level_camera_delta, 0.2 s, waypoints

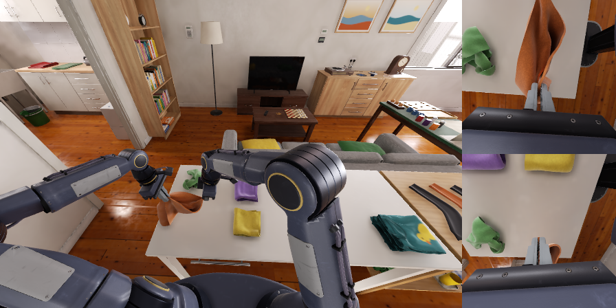R -102 568 367, -21 98 1, 7 3 -100, 2. L -273 566 363, 21 98 -1, -4 0 -100, 6. Base. Camera 1596, 0 66 75, 100 0 0

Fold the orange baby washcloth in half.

R505498499500501500498 L499498501500500500501
